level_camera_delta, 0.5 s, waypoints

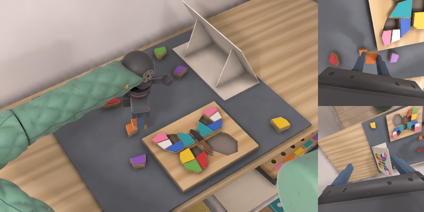R 352 662 1016, 0 100 0, -89 0 -47, 110. L -57 1006 840, -1 100 1, 14 1 -99, 32. Camera 1092, 0 75 66, 100 0 0

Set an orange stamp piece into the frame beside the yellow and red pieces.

R500500500500500500500 L616501450499603500496
